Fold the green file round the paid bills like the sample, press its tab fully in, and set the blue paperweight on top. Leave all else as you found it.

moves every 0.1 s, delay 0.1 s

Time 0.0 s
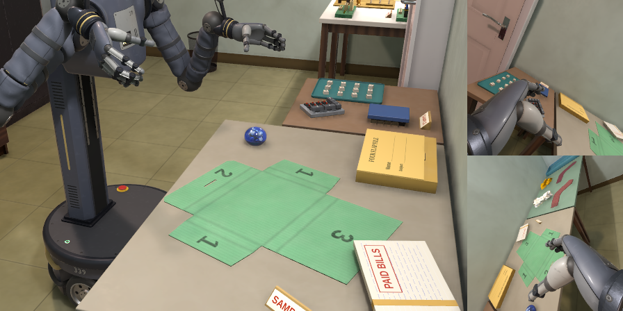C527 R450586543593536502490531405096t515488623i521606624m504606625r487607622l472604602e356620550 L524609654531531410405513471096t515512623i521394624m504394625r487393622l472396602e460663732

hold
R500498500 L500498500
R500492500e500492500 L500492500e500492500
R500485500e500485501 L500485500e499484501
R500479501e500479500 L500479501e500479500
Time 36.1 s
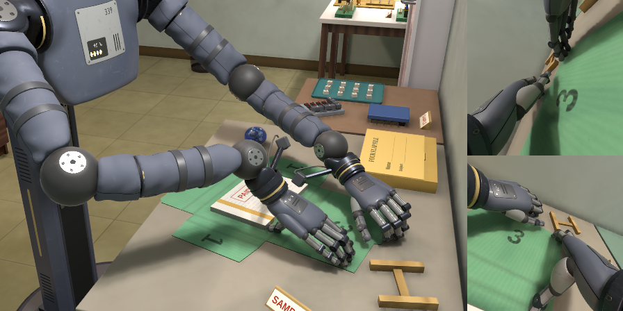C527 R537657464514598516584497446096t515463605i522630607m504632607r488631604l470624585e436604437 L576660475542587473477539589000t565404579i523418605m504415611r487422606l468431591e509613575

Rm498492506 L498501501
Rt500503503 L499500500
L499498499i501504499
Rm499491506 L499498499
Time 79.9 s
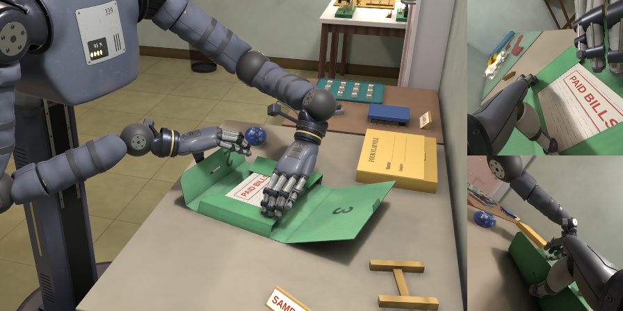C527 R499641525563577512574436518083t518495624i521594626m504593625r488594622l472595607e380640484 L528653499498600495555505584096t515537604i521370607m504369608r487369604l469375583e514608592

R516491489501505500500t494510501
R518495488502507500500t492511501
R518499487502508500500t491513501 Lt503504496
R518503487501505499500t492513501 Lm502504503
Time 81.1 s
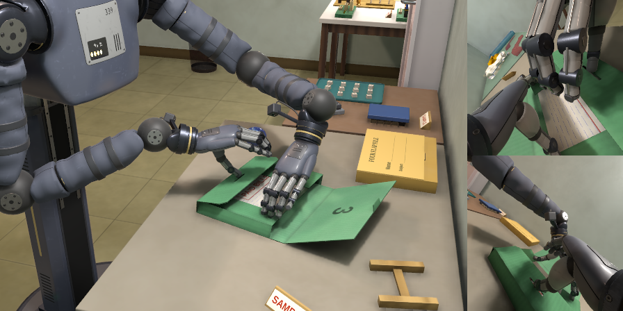C527 R509638517564576507576435508070t512508625i521594626m504593625r488594622l472595607e388641486 L528653499498600495554505584096t515537604i521370607m504369608r487369604l469375583e514608592

R501503500t502490499e512497466
Rt502489499e514495464
Rt502489499e516493464
Rt502489499e518490464
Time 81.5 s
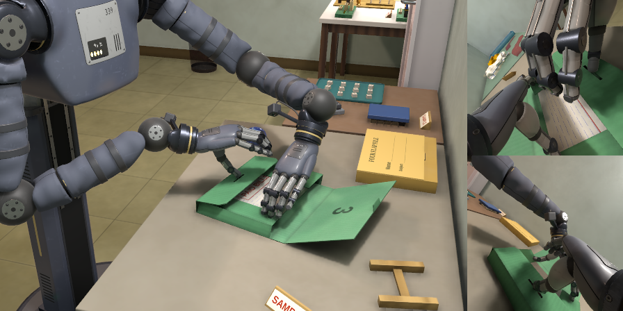C527 R510638517565576506576435508074t513505625i521594626m504593625r488594622l472595607e394638471 L528653499498600495554505584096t515537604i521370607m504369608r487369604l469375583e514608592

Rt502489498e519488465
Rt502490498e521486467
R500504500e522484468 Lm501505503
Rt502491498e524482470
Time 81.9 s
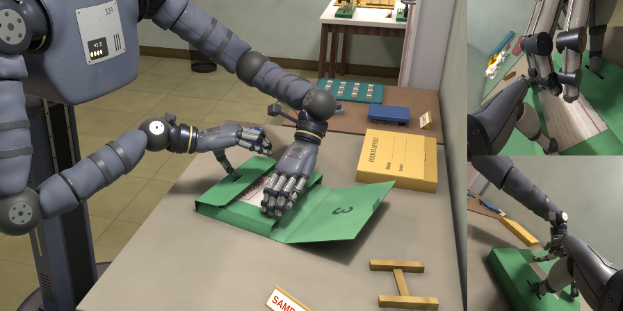C527 R510638517565576506576435508077t515501624i521594626m504593625r488594622l472595607e403632457 L528653499498600495554505584096t515537604i521370607m504369608r487369604l469375583e514608592

R499505500500501501500t501503500i500495500m500493500r500493500l500494502e519485478
R497506499501504501500t500511501i500490500m500488500r500488500l500489502e506496494
R495506500502506500500t500512501i500490500m500488500r500488500l500490501e495505506
R496505501502506499500t500510500i500490500m500488500r500488500l500488500 Lt503503497
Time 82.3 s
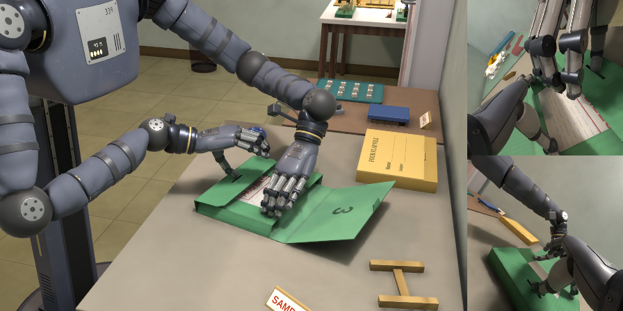C527 R508639517565576505576435504062t514508625i521586626m504584625r488585622l473586609e407630452 L528653499498600495554505584096t515538604i521370607m504369608r487369604l469375583e514608592

R497504501501507499500t501508500i500490500m500488500r500488500l500488500
R498503500501507500500t501508500i500489500m500488500r500488500l500488500
R498503500501507500500t501509500i500487500m500487500r500488500l500488500
R498503501501507499500t500502500i500486500m500494500r500493500l500495500
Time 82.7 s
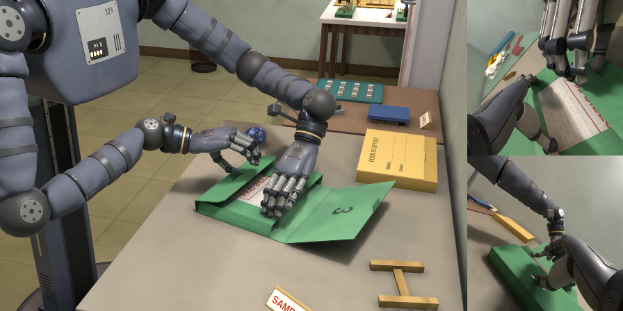C527 R507639517565576500575435496036t515520625i521573626m504569626r488570622l473571609e404633458 L528653499498600495554505584096t515537604i521370607m504369608r487369604l469375583e514608592

R498503501501507499500t500495500i500493500m500494500r500495500l500495500
R498503501502506499500t500502499i500497499m500498499r500496500
R498504501502506500500t501515497i500493497m500494498
R498504501501507500500t503530490i499485494m501492496
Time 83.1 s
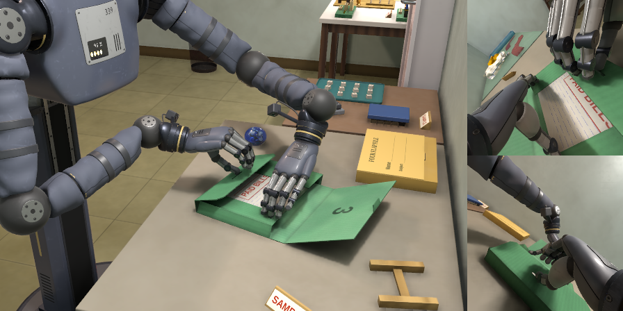C527 R505640518566575495574434487022t515525623i521563625m504562625r488563622l473565609e402636464 L528653499498600495554505584096t515537604i521370607m504369608r487369604l469375583e514608592

R498503502501507499500t505540481i499479491m501489495r500496500l500495500
R499502502501507499500t505532484i500486494r500496500
R498503501501507500500t503519491i500488495m500497499r500501500l500501500
R498502501501506500500t502509496i500491497m500500501
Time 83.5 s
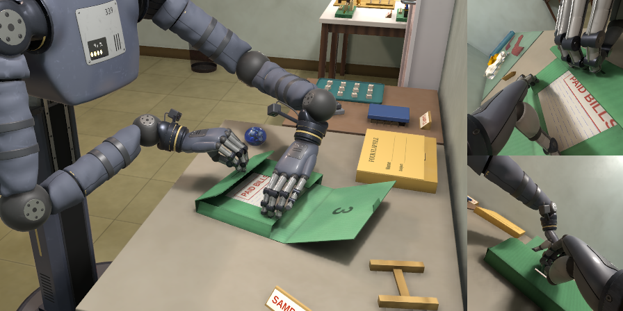C527 R504641518566574489571433478000t516548617i521554622m505553621r488559622l473560609e401638471 L528653499498600495555505584096t515537604i521370607m504369608r487369604l469375583e514608592

R498502502501506499500t499483506i500508503m499508504r500503500
R499503502502507499500t499483506i500508503
R498503503502506500500
R494502504m500503501e498501505
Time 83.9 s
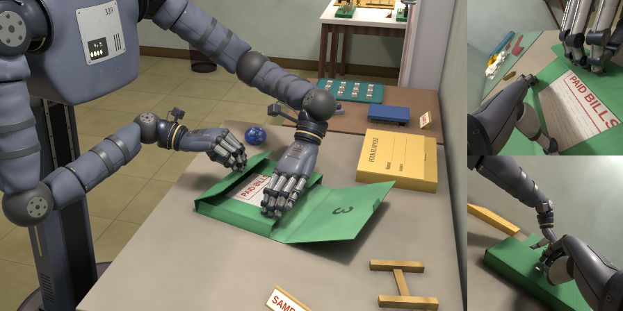C527 R503641519566574484568433469009t515537622i521561625m504560625r488562622l473564609e400639477 L528653499498600495555505584096t515537604i521370607m504369608r487369604l469375583e514608592

R491503506t500493502
R490504506t500493503i500499500 Lm500505504
R489505506t500494502
R488508507
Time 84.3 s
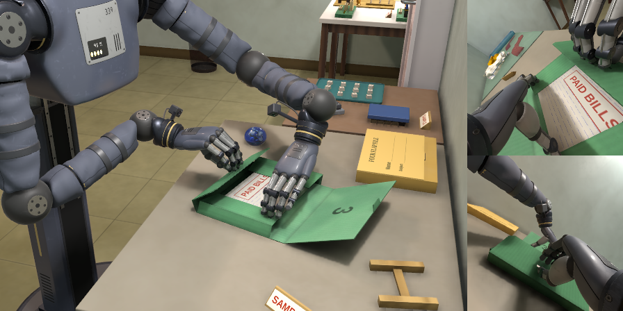C527 R498642522565574483567433468016t515531625i521562626m504562625r488562622l473564609e397640478 L528653499498600495555505584096t515537604i521370607m504369608r487369604l469375583e514608592

R491510506t501501500r500499500 Lt502502498
R496511504t500502499
R502510501t500503500
R508505497m500496500
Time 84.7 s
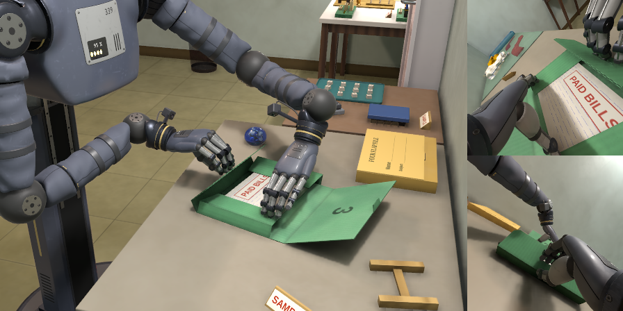C527 R495646524566574483567433468017t515531624i521561626m504564626r488562622l473564609e395640479 L528653499498600495555505584096t515537605i521370607m504369608r487369604l469375583e514608592

R511502495t500501500m501496499
R511504494m501496499
R510508495m501495498
R507511496 Lt503502498m501505504
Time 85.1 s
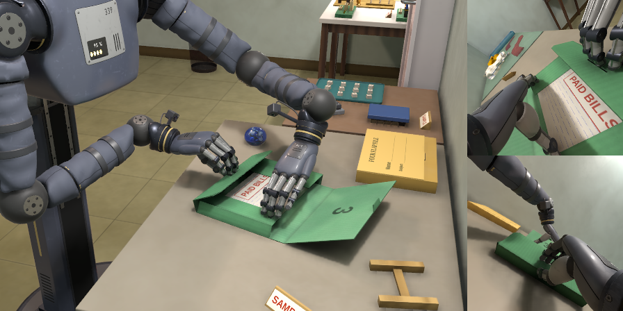C527 R498646522566574483567433468016t515533624i521561626m504565627r487563622l473564609e396640478 L528653499498600495555505584096t514537605i521370607m503369608r487369604l469375583e514608592

R505513498m500492497r500498499e503499496
R503515499m501490497e502500496 Lm502505503
R502515499m501488496r500496498
R502512499t499498500m501487495r501495498
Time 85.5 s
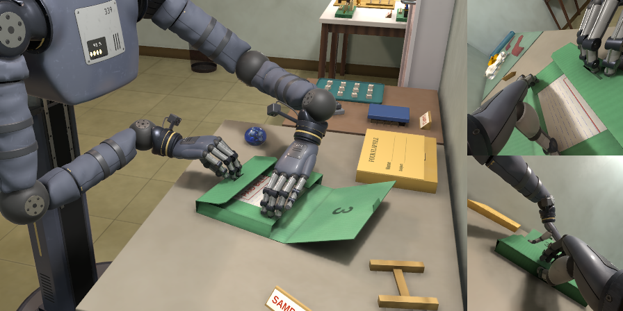C527 R498649522566573483567433468016t516533624i521562626m504567628r487565623l473564609e397640477 L528653499498600495555505584096t514537604i521370607m504370608r487369604l469375583e514608592

R503509499t498498501m501486495r501494498
Rt498497501i499499499m501486494r501494498
Rt499498501i499497499m500491496r500497499l500495500
R503506499t499504499i500495499m500493497l500493500
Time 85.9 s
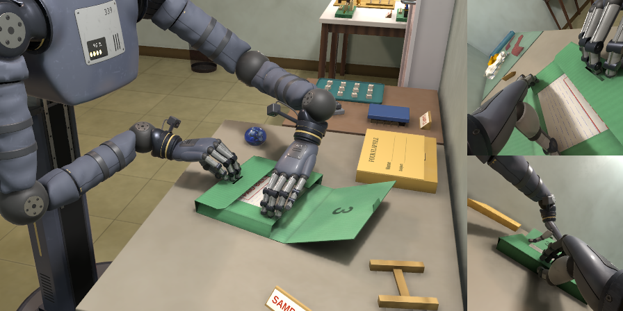C527 R498649522566573483567433468015t516533624i521561625m504566627r487564622l473564609e397640477 L528653499498600495554505584096t514537605i521370607m504370608r487369604l469375583e514608592

R502501499t500510497i500493498m500492497 Lt504502498
R501497499t500512496i500491497m501491496l500498500
R503495498i499493498
R505494497t500511497i499495499m501493497 Lm502506504
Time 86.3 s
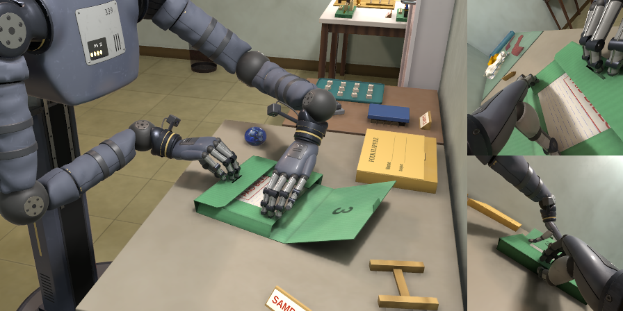C527 R498649522565574483568433469015t516533624i521560625m503566627r487564622l473557609e396640477 L528653499498600495554505584096t515537605i521370607m504369608r487369604l469375583e514608592

R506496496t500511497i500497500r500499500
R506498496t500511497i500499500m500495498
R505500497t500509497i500501500 Lm501506504
R503502498t499508498
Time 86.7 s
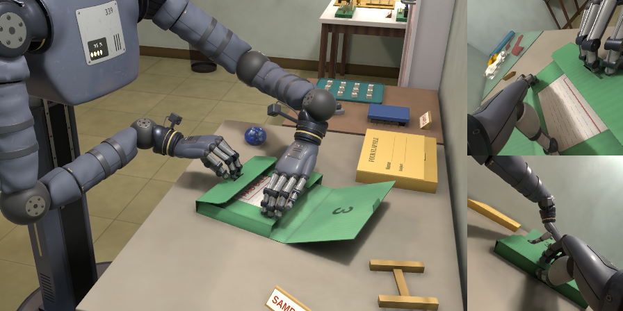C527 R499647521565574483568434468018t516529625i521558625m504565627r487563622l473558609e397640477 L528653499498600495554505584096t515537605i521370607m504369608r487369604l469375583e514608592

R501505499t499507498m500496498
R500508500t500509498i500498500m501496499
R499511500t500510498i500497499r500499500 Lt503501499
R499513500t500507499m501493498r501497499
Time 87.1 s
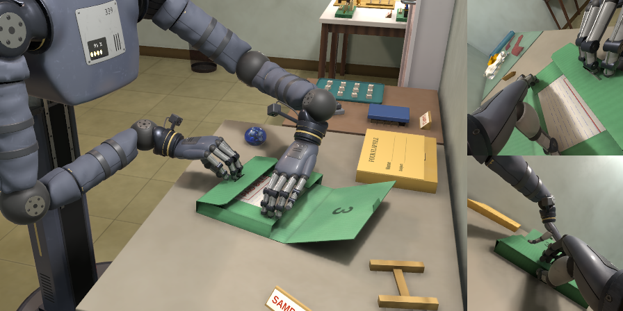C527 R499648522566574483567433468017t516531624i521560626m504567627r487565622l473558609e397640477 L528653499498600495555505584096t515537605i521370607m504370608r487369604l469375583e514608592

Rt499505499
Lt503501499
Rm500492496
hold
R503507499497501501500t499504499i499494498m500491496
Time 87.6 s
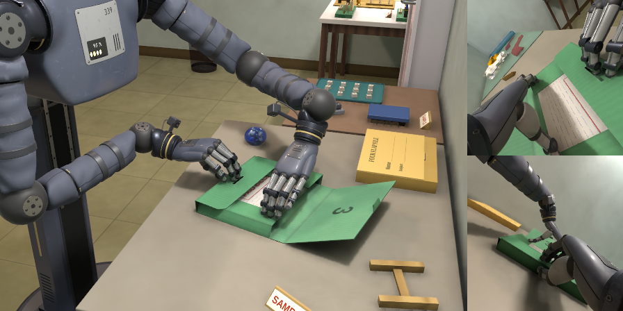C527 R498649522566573483567433468015t517534623i521561626m504567628r487565623l473558609e396640477 L528653499498600495555505584096t515537605i521370607m504370608r487369604l469375583e514608592

R502503501492505502500t499505499i499493498
R502501502488509502500t499502500i500495499m501492498r500498499
R503500502487511502500m501495499r500499500e512501523
R502501502489510501500t500504499m500499500 L499510503m502506505
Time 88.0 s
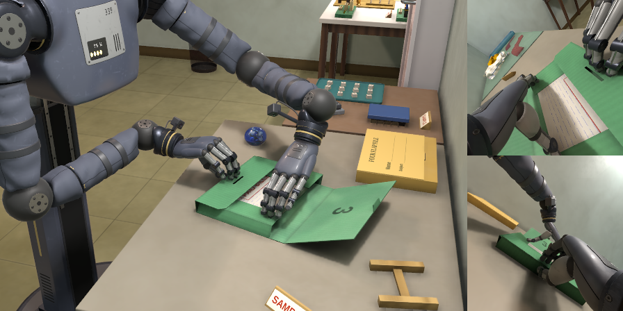C527 R498649522563571468565430471013t516533624i521560625m504562626r488562621l473558609e399640485 L528653499498600495555505584096t515537605i521370607m504369608r487369604l469375583e514608592

R502504500496506499500 L499508502
R503507499502503497500m500498499 L499501502
R503511498506501496500t500503499m500498499 L499487502t502501499e505492504
R502512498508500496500t501500500i499496499m500498499 L501474502501499500500
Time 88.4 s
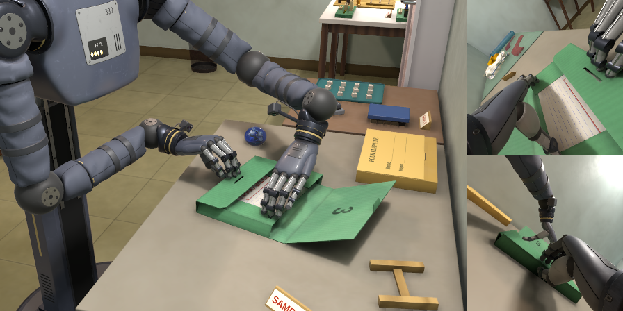C527 R499649523562567460560426469013t516535623i521562626m504563626r488561622l473558609e401640488 L528652500497600496554505584096t516537605i521370607m505373611r487369604l469375583e515607592

R501511498 L504467501m500500499
Rt500501500m500495499 L510469501499496502500t499499501m499496496
Ri500493498 L522475501498492503500m498495496
L532481502497488505500t499499501
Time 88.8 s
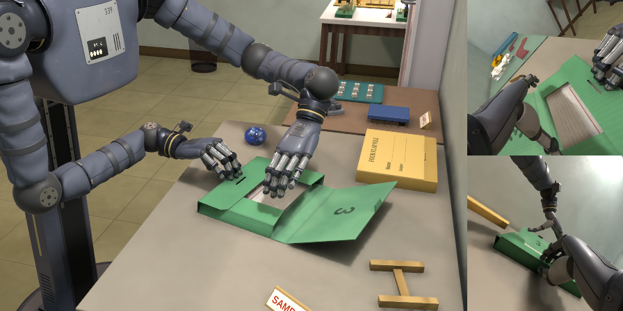C527 R499650523565567464557425465014t516536623i521563626m504565626r488562622l473558609e400640487 L531638500497600495550506586096t516537605i521370607m505372610r487369604l469375583e518602593

L539484503496486506500m499498499
L542485504495485505500
L542485504495484505500
L541486504496484506500
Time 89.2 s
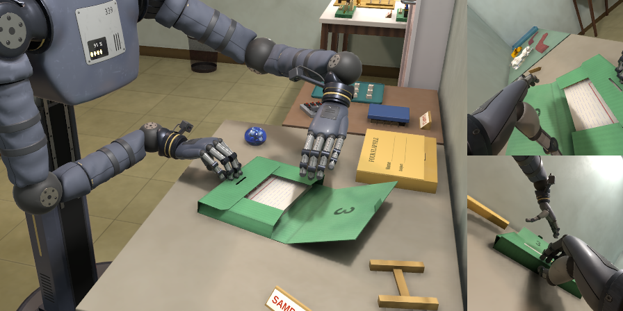C527 R499650523565566464557425465014t515536623i521563626m504565626r488562622l473558609e400640487 L545632501491599489533514593096t516537606i521370607m504370608r487369604l469375583e519600594

L541487503496484506500
L540489501495484505500
L537494498495485505500
L533501493495485505500
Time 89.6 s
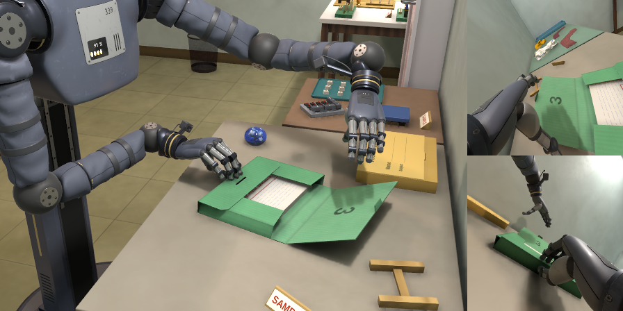C527 R499650523565566464557425465014t515536623i521563626m504565626r488562622l473558609e400640487 L565625502486596478504523597096t516537606i521370607m504370608r487369604l469375583e522596590

L530507488494484505500
L527512486494485506500
L525514485494485506500
L521513486495487504500
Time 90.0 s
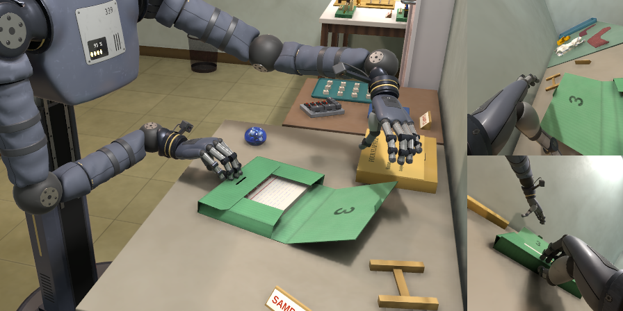C527 R499650523565566464557425465014t515536623i521563626m504565626r488562622l473558609e400640487 L577627496483592466479531593096t516537606i521370607m504370608r487369604l469375583e521596583

L511508492498493502500
hold
hold
hold
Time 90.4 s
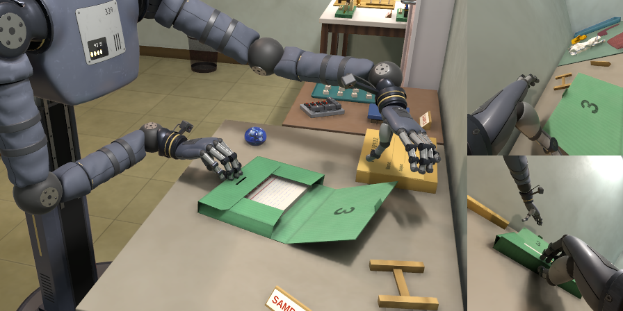C527 R499650523565566464557425465014t515536623i521563626m504566626r488562622l473558609e400640487 L581630493483591461470533590096t516537606i521370607m504370608r487369604l469375583e521596580

hold
hold
Lt509493506i500498499m500499500
Lt542466511i502494496m500493500r500498500
Lt563433501i504490493m500487499r498493498l497500501
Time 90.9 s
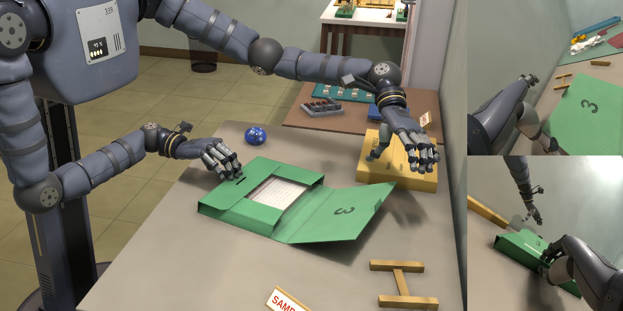C527 R499650522565566464557425465014t515536623i521563626m504566626r488562622l473558609e400640487 L581630493484591461470533590096t522532610i521369606m504369608r487369604l469375583e521597580

Lt554406478i505490492m500484496r497492497l494501502
Lt511401461i503494496m501488496r496490494l492502502
Lt478425464i502497498m501494498l494500499
Lt475460479i501498498r498498499l497501500
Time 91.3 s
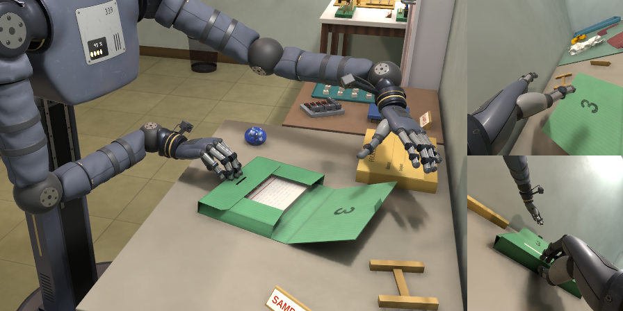C527 R499650522565566464557425465014t515536623i521563626m504566626r488562622l473558609e400640487 L581630493484591461470533590054t582423586i526358598m504350604r484357599l462377585e521597580

Lt485486494i500504504
Li498525514m500514510r500508507l500503503
Lt501503504i497548513m500540516r502529515l502515511
Lt504506505i497550502m500551509r504550511l505535513
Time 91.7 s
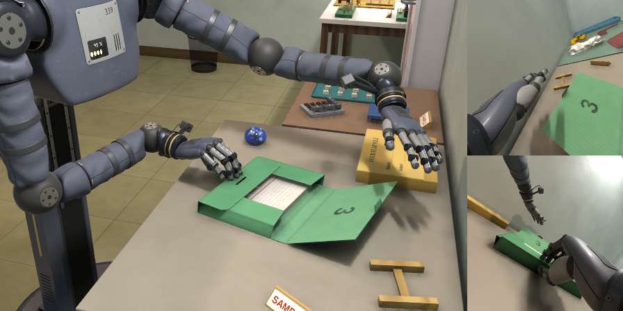C527 R499650522565566464557425465014t515536623i521563626m504566626r488562622l473558609e400640487 L581630493484591461470533590016t561398574i525375610m505359611r483362604l461379587e521597580

Lt502504504i498534492m500546496r503552499l506542504
Lt502503502m500526492r502531494l505536494
Lt501501500
Lt501501501m500504498r500504497
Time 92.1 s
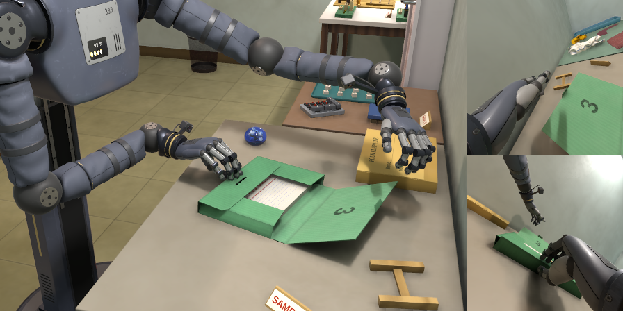C527 R499650522565566464557425465014t515536623i521563626m504566626r488562622l473558609e400640487 L581630493484591461470533590000t564403579i523419605m505413612r487419608l468428592e521597580

Lt500501501m499507504r500506503l499504502
Lm499508504r498507504l498506503
Lm499508504r499508503l500511495
Lm500515494r500514494l501511495
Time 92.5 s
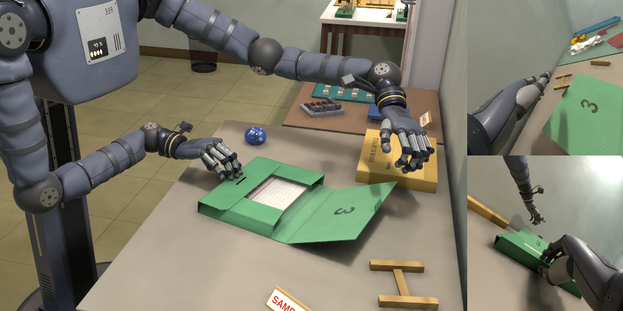C527 R499650522565566464557425465014t515536623i521563626m504566626r488562622l473558609e400640487 L581630493484591461470533590000t564404580i523419604m504421615r486425611l467435593e521597580

Lm501515494r502514494l502510494
Lm501514493r502513493l503508494
Lm501512492r502512492l503508493
Lm500512491r501511491l503507493
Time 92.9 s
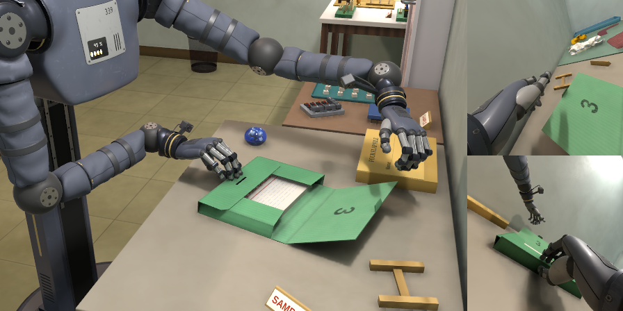C527 R499650522565566464557425465014t515536623i521563626m504566626r488562622l473558609e400640487 L581630493484591461470533590000t564404580i523419604m505439608r487443603l470449584e521597580

Lm500511490r501510491l502506492
R500510499 Lm501510490r501509490l502505492
Lm500508489r501508490l502504492
Lm500507489r501507489l502503492
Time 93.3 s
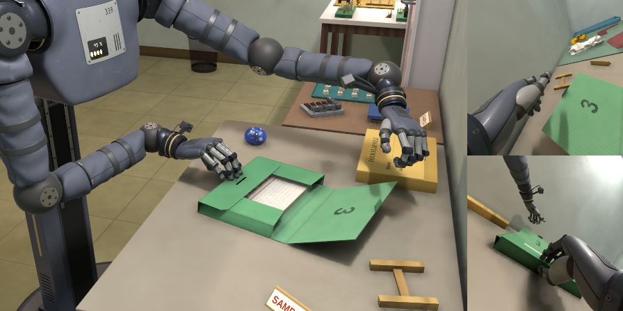C527 R499650523565566464557425465014t515536623i521563626m504566626r488562622l473558609e400640487 L581630493484591461470533590000t564404580i523419604m505452597r489455592l473456575e521597580

Lm500506489r501506489l502503492
L502502499m500505489r501505489l501502492
R501510498 L507512496m500504488r501503489l501501492
R501511498 L513524492m500503489r500502489l501502493
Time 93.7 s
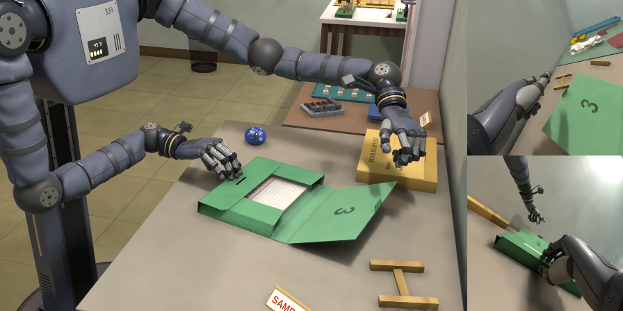C527 R499650523565566463557425465014t515536623i521564626m504566626r488562622l473558609e400640487 L581631493484591461470533590000t564404580i523419604m505461580r490464576l475460563e521596578

L511532492500501499500m500502489r500501489l501502494
L501535497m500499492r500500490l501502495
L493533504500500500500m500498494r500498493
L489523509m500497496r500498496
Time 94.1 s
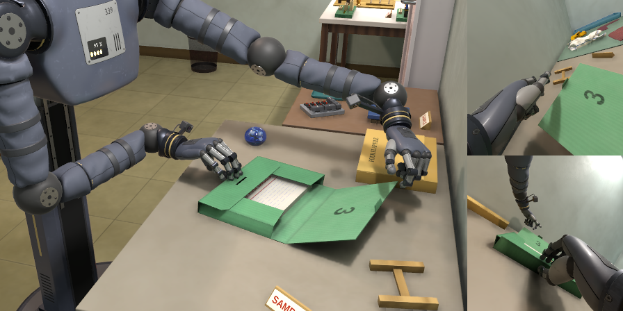C527 R499650522565566464557425465014t515536623i521564626m504566626r488563622l473558609e400640487 L583644491484591461471533590000t564404580i523419604m505462567r490464562l476462555e519596570

L487508511e494522532
L483489512
L477476513i501504500r500499499
L472469515
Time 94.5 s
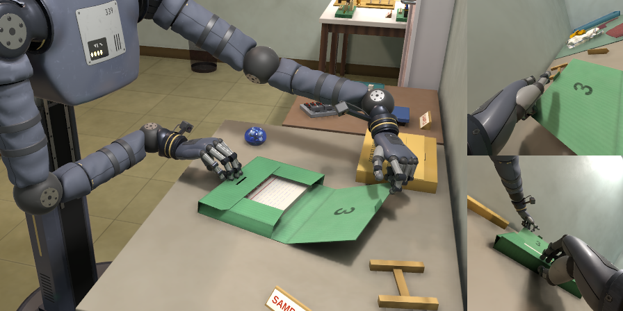C527 R499650522565566463557425465014t515536623i521564626m504566626r488562622l473558609e400640487 L579644495485591460470534589000t564404580i521414605m505460564r490462559l477462555e518602581

R501512498 L468468517r500500498
L463473520
L459479523r500501500
L456489526
